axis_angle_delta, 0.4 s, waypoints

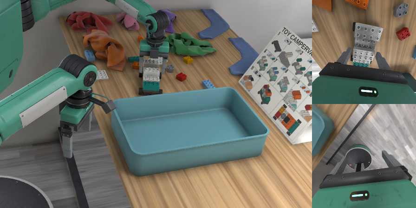R 505 -204 227, 0 0 -100, 0 -100 0, 110. L 528 470 76, 1 -1 -100, 96 29 0, 77. Base. Camera 891 -1080 1025, -17 80 -57, 96 27 10

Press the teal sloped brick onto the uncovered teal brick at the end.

right position: 0.0 0.0 0.0
left position: -0.9 1.2 4.1; rotation: -0.03 0.01 1.00 1.0; gripper: 8.0
base: 0.0 0.0 0.0
